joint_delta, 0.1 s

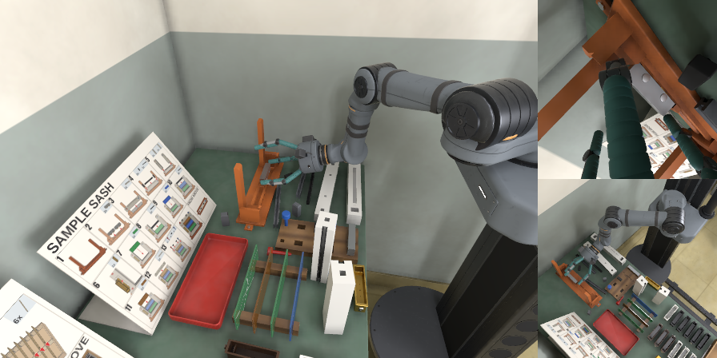R joints -29 89 94 82 99 84 -111, 648 -232 834, 95 -6 -30, -30 2 -96, 119. Torso joints 827. Base. Camera 478 600 1468, 14 -76 -64, -99 -15 -3

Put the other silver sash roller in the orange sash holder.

R499505498504496502498500 B500500500
